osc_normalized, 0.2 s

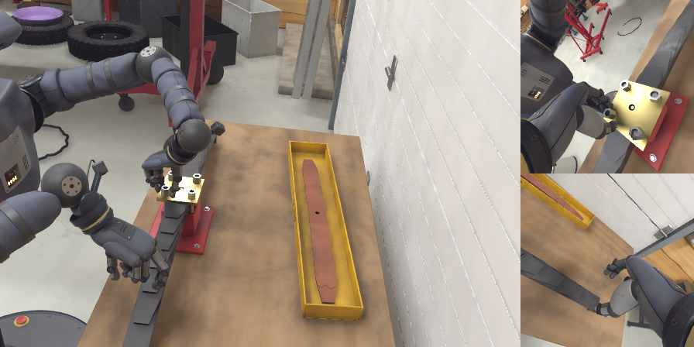R 493 -287 200, 0 0 -100, 100 0 0, 61, tips 15 9 125, 24 85 126, 6 85 126, -10 40 66, -22 39 60. L 455 75 147, 0 0 -100, 85 -52 0, 26, tips 15 -26 125, 23 -68 126, 6 -66 125, -10 -42 57, -22 -41 52. Base. Camera 731 -982 892, -4 85 -53, 99 10 8

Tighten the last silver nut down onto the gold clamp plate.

[0.000, 0.000, 0.000, 0.000, 0.000, 0.000, -0.28, 0.000, 0.000, 0.000, 0.000, 0.000, 0.000, 0.000, 0.000, 0.000, 0.000, 0.000, 0.000, 0.000, 0.000, 0.000, 0.000, 0.003, -0.002, 0.008, 0.005, 0.665, 0.43, 0.000, 0.000, 0.000, -0.003, 0.005, -0.006, 0.000, 0.000, 0.000, 0.001, 0.006, 0.019, 0.006, 0.008, 0.026, 0.000, 0.000, 0.000]
